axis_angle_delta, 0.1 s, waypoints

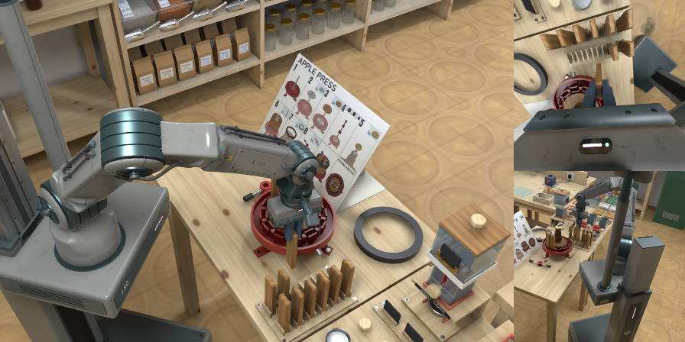R 521 109 989, 0 0 -100, -77 -63 0, 11. Base. Camera 647 -653 1936, -19 69 -70, 97 26 0

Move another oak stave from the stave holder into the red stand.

position: -4.3 7.3 3.4; rotation: -0.01 0.01 -1.00 24.7; gripper: 0.0
base: 0.0 0.0 0.0
